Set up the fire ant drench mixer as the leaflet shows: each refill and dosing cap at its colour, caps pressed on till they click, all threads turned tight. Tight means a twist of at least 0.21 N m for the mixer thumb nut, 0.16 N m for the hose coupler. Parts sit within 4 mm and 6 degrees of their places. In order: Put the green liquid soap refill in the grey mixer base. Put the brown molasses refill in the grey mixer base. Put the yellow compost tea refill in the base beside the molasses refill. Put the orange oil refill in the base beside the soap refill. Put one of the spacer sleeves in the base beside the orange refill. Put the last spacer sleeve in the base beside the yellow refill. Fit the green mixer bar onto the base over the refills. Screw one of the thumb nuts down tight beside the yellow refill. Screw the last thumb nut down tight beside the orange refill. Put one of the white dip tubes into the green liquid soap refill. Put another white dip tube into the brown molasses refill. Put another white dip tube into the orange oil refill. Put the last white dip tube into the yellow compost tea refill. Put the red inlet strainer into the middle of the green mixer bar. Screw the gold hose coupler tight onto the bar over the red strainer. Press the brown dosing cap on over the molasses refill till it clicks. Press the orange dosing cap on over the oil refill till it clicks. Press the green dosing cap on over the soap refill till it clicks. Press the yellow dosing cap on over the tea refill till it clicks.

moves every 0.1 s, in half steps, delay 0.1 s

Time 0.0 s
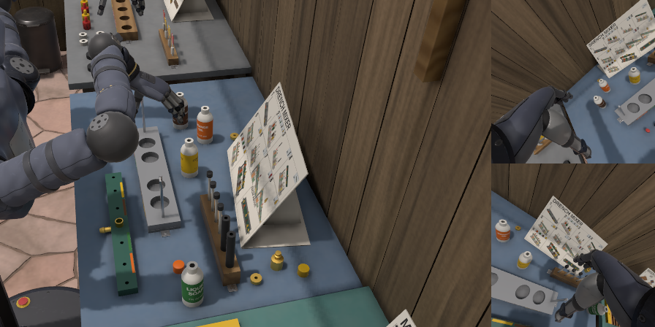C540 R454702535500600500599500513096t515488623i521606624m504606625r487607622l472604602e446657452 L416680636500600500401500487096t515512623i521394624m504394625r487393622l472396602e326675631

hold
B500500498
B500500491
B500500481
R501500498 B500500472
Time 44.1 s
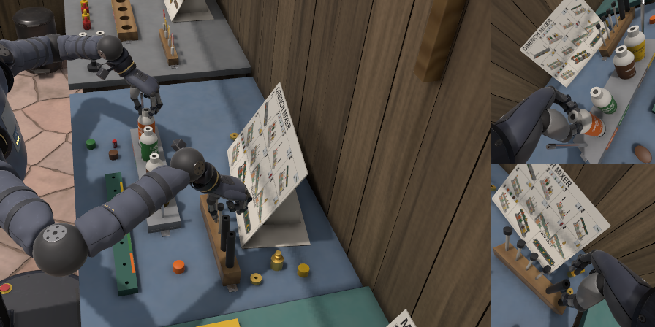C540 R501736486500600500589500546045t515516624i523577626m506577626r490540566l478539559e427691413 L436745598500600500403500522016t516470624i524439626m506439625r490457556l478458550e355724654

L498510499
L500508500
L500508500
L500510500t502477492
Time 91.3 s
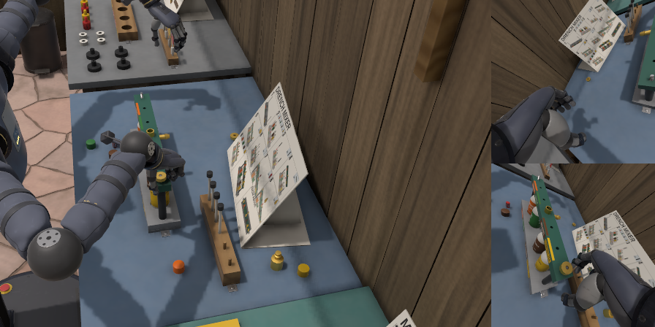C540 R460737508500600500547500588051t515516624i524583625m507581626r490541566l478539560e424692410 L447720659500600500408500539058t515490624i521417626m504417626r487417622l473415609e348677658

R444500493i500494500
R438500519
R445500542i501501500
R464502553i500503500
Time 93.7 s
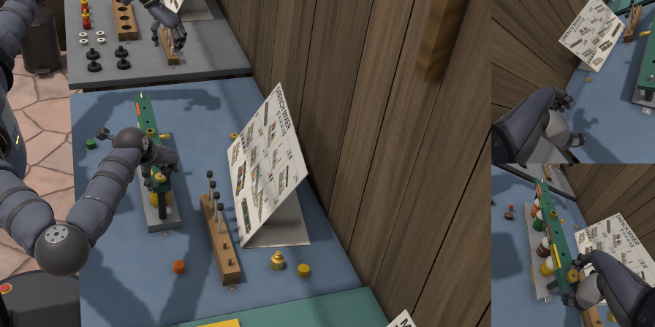C540 R456737513500600500547500588048t515516624i524578626m507581626r490541566l478539560e427692413 L446719659500600500408500539058t515490624i521417626m504417626r487417622l473415609e348676658

R486500513i499498500m499498499
R462500529i500499500m500498499
R471500518m500498499
R507498483
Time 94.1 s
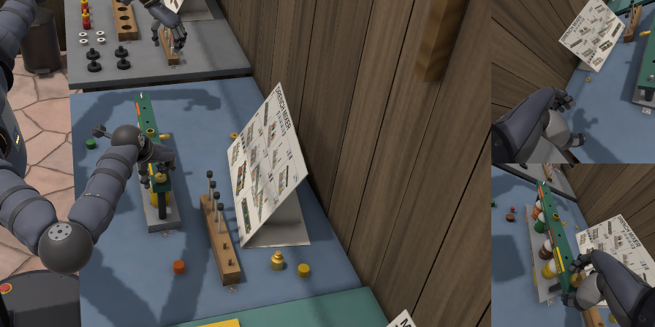C540 R453737515500600500547500588047t515516624i524577626m506579626r490541566l478539560e429692415 L446719659500600500408500539058t515490624i521417626m504417626r487417622l473415609e348676658

R543500458
R562500448
R547502479
R510502531
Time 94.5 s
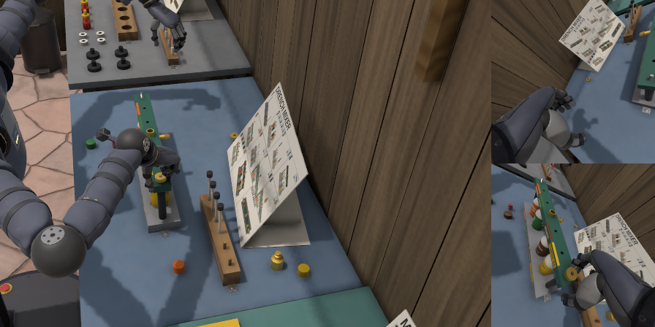C540 R458737511500600500547500588049t515516624i525583626m507578625r490541566l478539560e426693412 L446719660500600500408500539058t515490624i521417626m504417626r487417622l473415609e348676658

R465500556e533488535
R432500541
R449498505
R499498469
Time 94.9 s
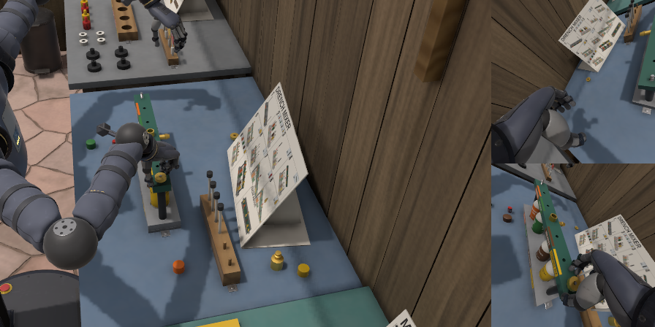C540 R453737518500600500547500588046t515516624i524577626m506577625r490541566l478539560e430691416 L447720660500600500408500539058t515490624i521417626m504417626r487417622l473415609e348676658

R543500451
R562502448
R547502483
R509502533i498493499
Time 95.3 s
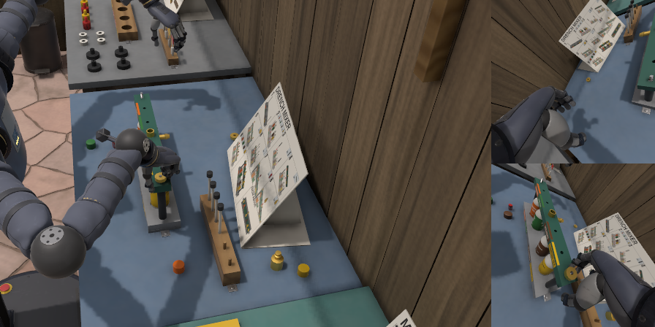C540 R458737510500600500547500588050t515516624i526584626m507578625r490541566l478539560e426692411 L446719659500600500408500539058t515490624i521417626m504417626r487417622l473415609e348676658

R465500552
R433500540
R450498506
R498498471
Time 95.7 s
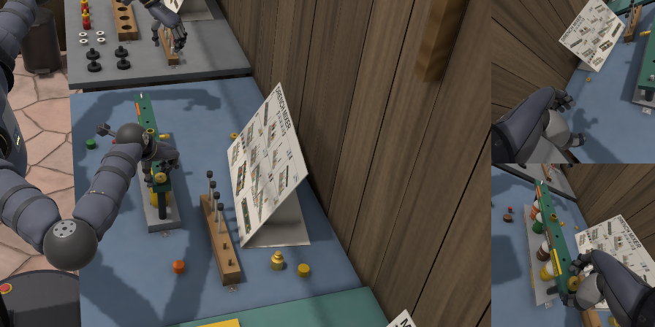C540 R455737517500600500547500588045t515516624i524577625m506577625r490541566l478539560e430692416 L447720659500600500408500539058t515490624i521417626m504417626r487417622l473415609e348676658

R540500451e470496469
R562502448i500501501
R548502481
R510502531i498493500
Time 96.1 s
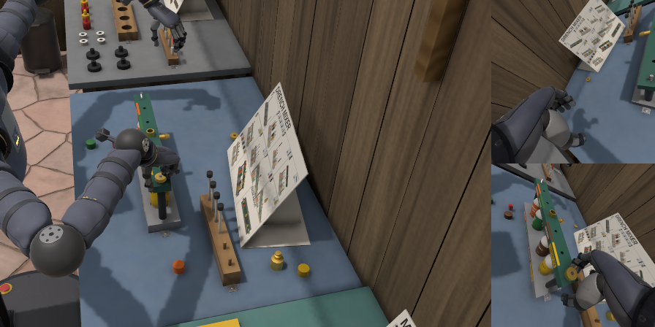C540 R458737511500600500547499588050t515516624i525584625m507578625r490541566l478539560e426692411 L446720659500600500408500539058t515490624i521417626m504417626r487417622l473415609e348677658

R467500553
R433500540i500499500
R450498506
R498498471
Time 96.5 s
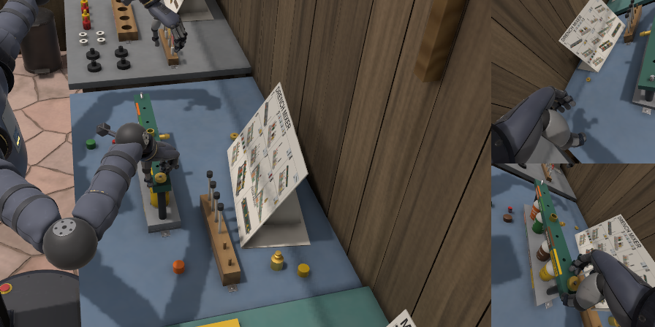C540 R453737518500600500547500588046t515516624i523577625m506577625r490541566l478539560e430691416 L447720659500600500408500539058t515490624i521417626m504417626r487417622l473415609e348677658

R540500451
R564502449
R548502481
R510502531
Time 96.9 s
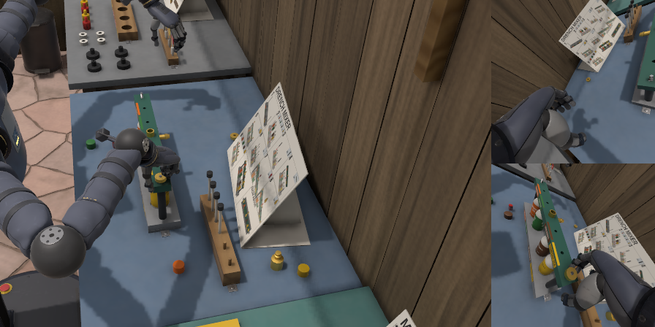C540 R458737511500600500547500588050t515516624i525583626m507578625r490541566l478539560e426692412 L446719659500600500408500539058t515490624i521417626m504417626r487417622l473415609e348677658

R467500553
R433500540e515486518
R449500505e494490494
R498498471
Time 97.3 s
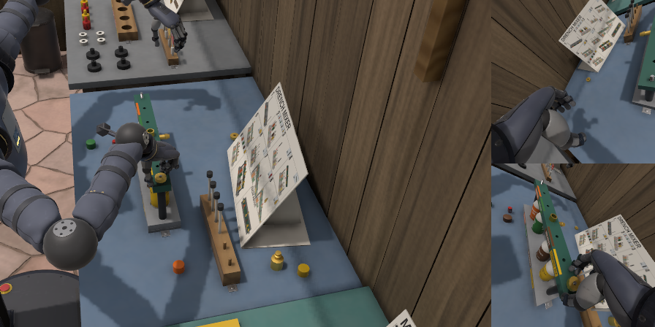C540 R453737518500600500547500588046t515516624i524577626m506577625r490541566l478539560e430691416 L447720659500600500408500539058t515490624i521417626m504417626r487417622l473415609e348677658

R542500452
R562502448
R548502481
R511502532
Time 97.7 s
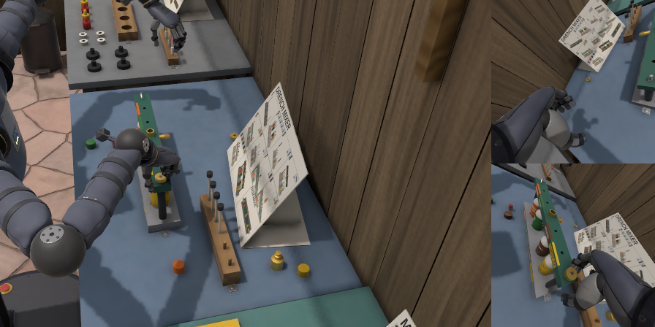C540 R458737511500600500547500588050t515516624i525584626m507578625r490541566l478539560e426692412 L446720659500600500408500539058t515490624i521417626m504417626r487417622l473415609e348676658

R490500550
R491498527
hold
hold
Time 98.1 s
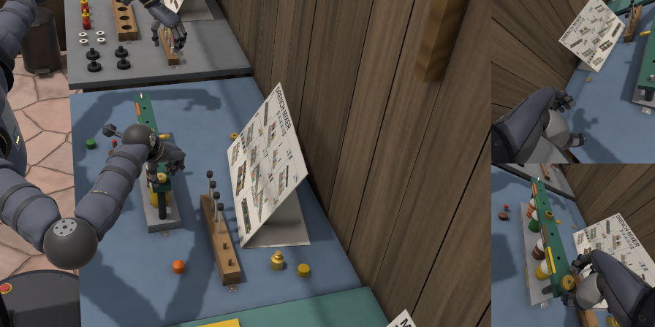C540 R459737517500600500547500588046t515516624i524577626m506577625r490541566l478539560e430691417 L446719659500600500408500539058t515490624i521417626m504417626r487417622l473415609e348676658

hold
hold
R495500501t500505500i500494500m500496501
R488500500500506500500t500512500i500487500m500489501
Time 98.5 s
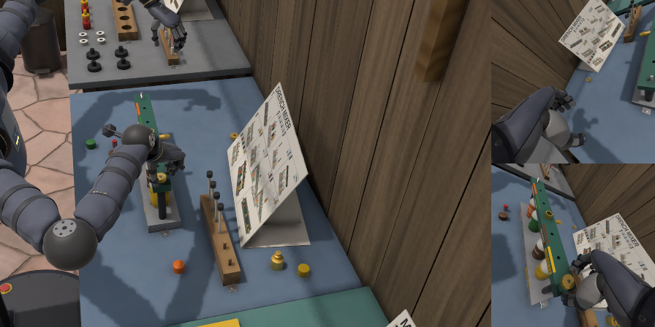C540 R459737516500600500547500588046t515516624i524577626m506577625r490541566l478539560e430691417 L446719659500600500408500539058t515490624i521417626m504417626r487417622l473415609e348676658

R491500499500532500500t500512500i500487500m500488500
R497500498500558500500t500511500i500491500m500487500
R500500500500570500500t500499500i500493500m500494500
R499500502500572500500t501505499i499494499m500498499e528484535
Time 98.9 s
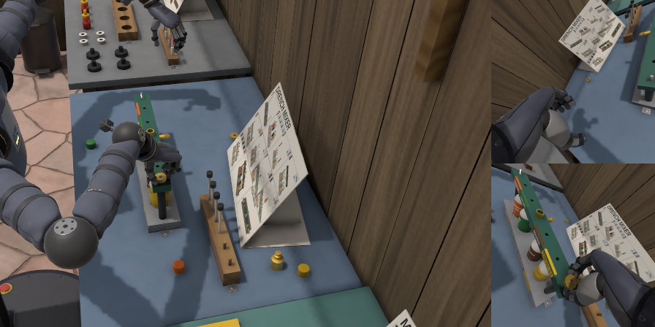C540 R457737516500600500567500575024t515526625i524566626m506565626r490541566l478539560e431691418 L446719659500600500408500539058t515490624i521417626m504417626r487417622l473415609e348676658

R499500502500572500500t503518494i498490496m499494496r500500498l501501498
R498500499498574499500t505530489i498487494m499489494r500500497
R498500499498574499500t506533487i498485494m499487494l501500497
R502498501500572500500t506532487i497482494m500486494r500500497l501500497
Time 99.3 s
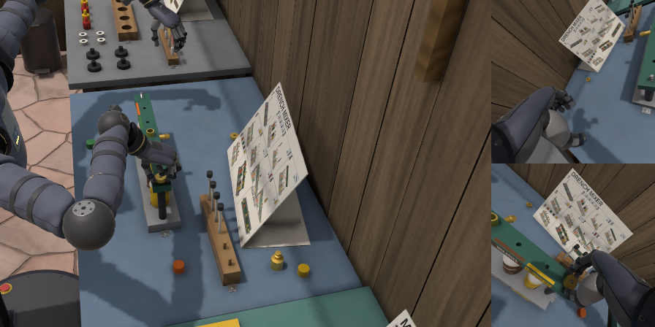C540 R457737516500600500596500528020t513528624i524563626m506563625r490541564l479539558e438688428 L446719659500600500408500539058t515490624i521417626m504417626r487417622l473415609e348676658

R502498501499572502500r500500497e533484575
R502498501499574502500l500500498e527464578
R500500500499574502500r500500497l500500498e517442575
R500498500497568501500t509531488i497484494l500500498e509440568
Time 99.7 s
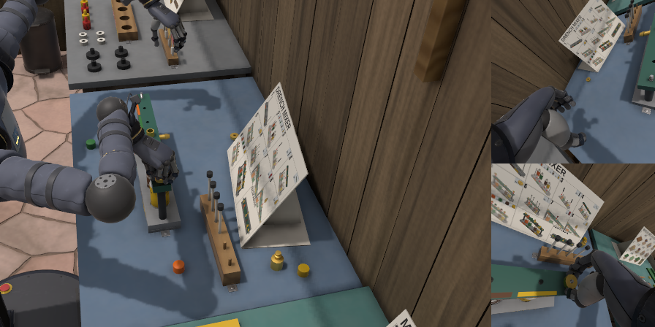C540 R457737516500600501596500473019t512528624i524562626m507563625r490540561l479539555e445684443 L446719659500600500408500539058t515490624i521417626m504417626r487417622l473415609e348676658

R500498500497542501500t510530489i497485494m499487494r500501497l500501498
R500498500500516500500t510528489l500501498e501486514
Rt511527490i497486495
Rm499488495r499501499l500501498
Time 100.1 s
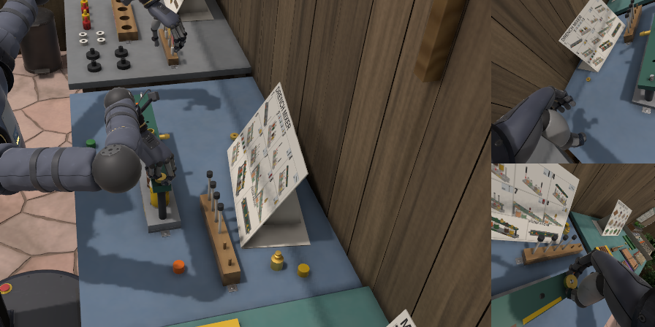C540 R457737516500600500583500444019t511528624i525562625m507563625r490541558l479540553e446676452 L446719659500600500408500539058t515490624i521417626m504417626r487417622l473415609e348676658

R500498500499504502500r499501499
R502500501499530502500t509527490l500501499e498474527
R500500500500560500500e495448553
R500500500500572500500e491442559
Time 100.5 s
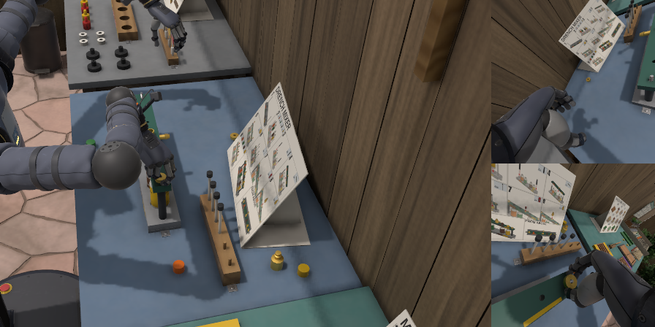C540 R457737516500600500577500436020t512528624i525562626m507563625r490542556l478541551e446674455 L446719659500600500408500539058t515490624i521417626m504417626r487417622l473415609e348676658

R500498500500568500500e488448553
R500498500500542500500t513527490r500501499
R500498500500516500500
Rt515527490i496486495m498487494
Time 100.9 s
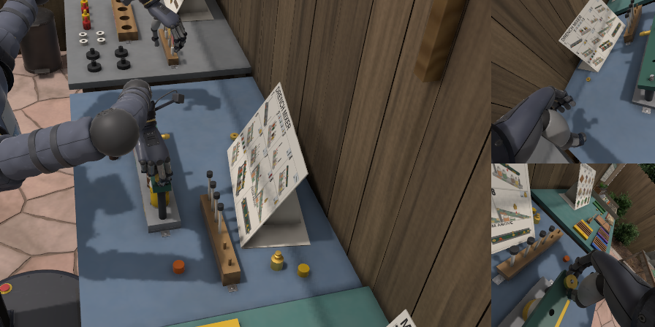C540 R457738516501600500542500409019t510528624i525562625m507564625r490542556l478542551e444664465 L446720659500600500408500539058t515490624i521417626m504417626r487417622l473415609e348676658

hold
Rt515527490
hold
Rt515529489i497484494m500487494
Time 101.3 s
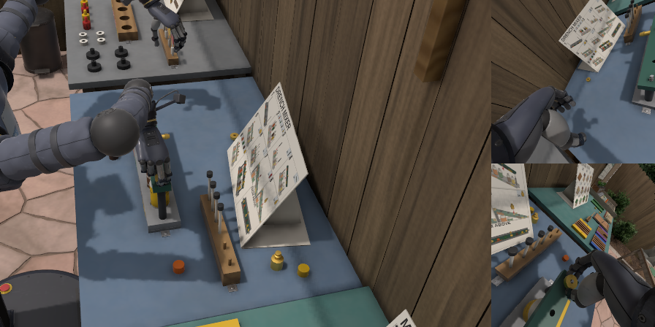C540 R457737516500600500541500409020t511528624i524562626m506564625r490543556l478542551e444664465 L446719659500600500408500539058t515490624i521417626m504417626r487417622l473415609e348676658

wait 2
R500498500500532500500e491476520
R500498500500564500500t516529489
R500496500500574500500e500500523
R500498500500570500500
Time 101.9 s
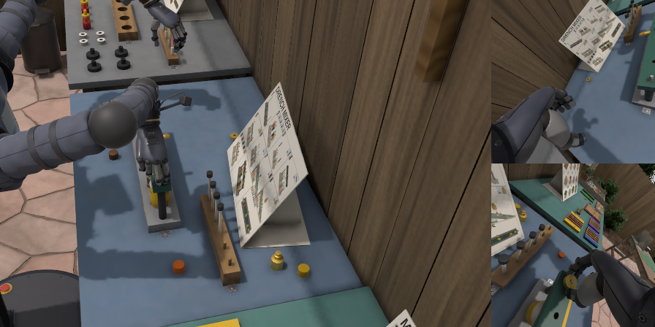C540 R457737516501600500519500402020t511528624i525562626m507563625r490543556l478542551e443662469 L446719659500600500408500539058t515490624i521417626m504417626r487417622l473415609e348676658

R500498500500544500500
R498498499501516503500t512528489m498485494
Rt507528488m499483493
hold
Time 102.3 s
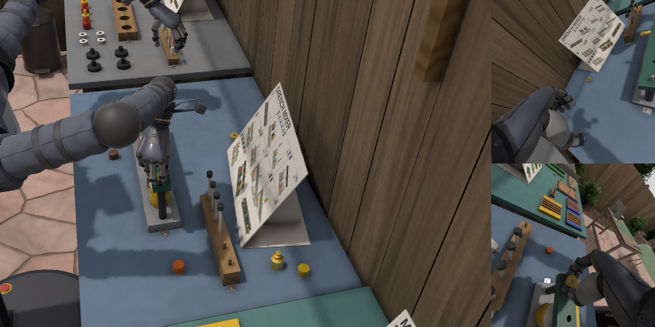C540 R458737516500600500486500401019t520529624i524561625m506565625r490543556l478542551e444663470 L447719659500600500408500539058t515490624i521417626m504417626r487417622l473415609e348676658

R492496502500506500500t495518493i497486494m500483492
R492496507500532500500t489513495i498488495m499486494
R494496510502558501500t489506499i499490496m499488495
R493498512502570501500t490504499i499491497m499489495
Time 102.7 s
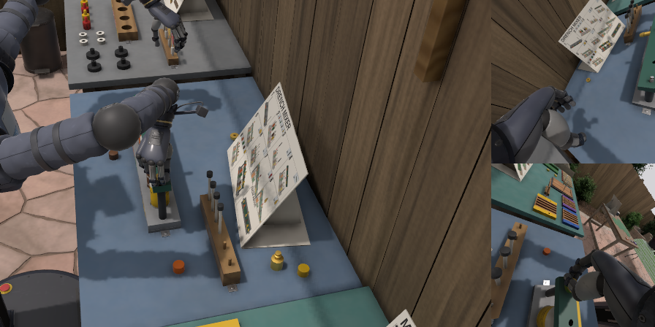C540 R458737515501600499475500403000t529549617i522556624m507560624r490543556l478542551e444664470 L447719658500600500408500539058t515490624i521417626m504417626r487417622l473415609e348676658

R490498513502572501500t490502500i499492497m499489495e503506495
R490498513502572501500t490499501i499494498m498489496e502504489
R491498516502566501500t490498502i499496499m498490496e502506485
R491500516502542501500t490496502i499497499m499491497 L496502507
